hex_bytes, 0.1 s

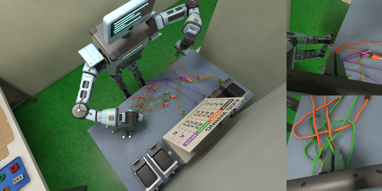R -104 1146 400, 20 88 43, 90 1 -43, 5. L 201 994 825, -25 95 17, 72 30 -62, 4. Base. Camera 1198, -6 90 43, 100 7 0

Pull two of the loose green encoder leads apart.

800800800800800800FF07DB7D98EA8437AE818FFF800800800
